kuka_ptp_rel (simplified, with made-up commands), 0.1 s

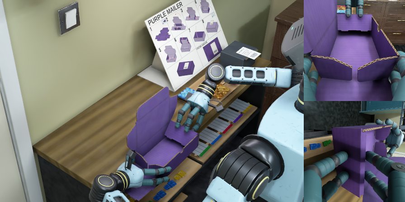R joints 46 44 -57 94 108 -64 -67, 463 -48 848, -9 81 -58, -6 57 82, 24, tips 19 -18 131, 19 23 132, -19 23 133, -19 -18 131. L joints 6 35 -9 94 107 -77 9, 444 145 827, 8 -95 -29, -100 -9 1, 112, tips 18 68 130, 19 -68 130, -19 -69 130, -19 69 130. Torso joints 631. Base. Camera -275 907 1879, 54 -58 -61, -73 -69 1

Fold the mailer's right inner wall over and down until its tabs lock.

R: GRIP(23.3)
R: SET_index({index_x 0.0, index_y -1.4, index_z 0.0})
L: GRIP(105.6)
